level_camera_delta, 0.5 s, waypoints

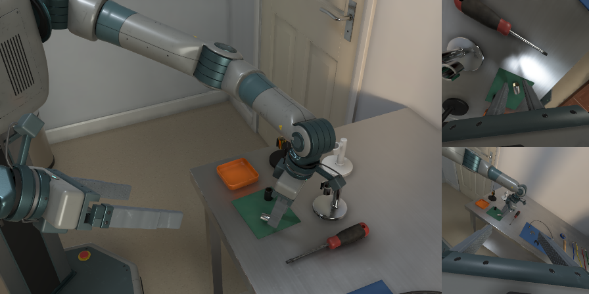R -127 504 496, 69 58 44, 67 -27 -69, 128. L 112 816 764, -21 97 12, -49 1 -87, 40. Camera 855, -2 62 78, 100 3 0

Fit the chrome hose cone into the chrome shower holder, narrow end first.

R500500500500500500500 L497518503499500500496
